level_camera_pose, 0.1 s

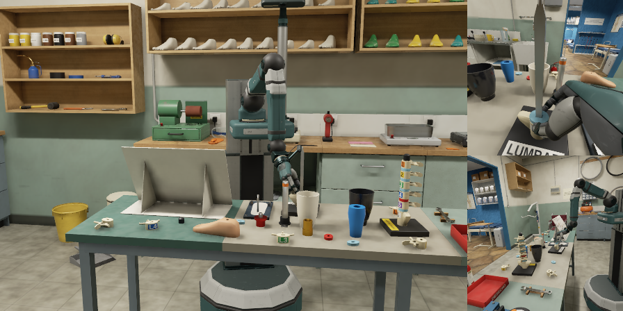R 263 462 1713, 55 79 -26, -41 0 -91, 15, tips 15 25 124, 15 66 125, 6 43 69. Base. Camera 546, 0 18 98, 100 0 0
R566616678555579474459500409015t500500500i500500500m500500500 B500500500

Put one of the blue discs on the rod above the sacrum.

R566615678555579475459500409013
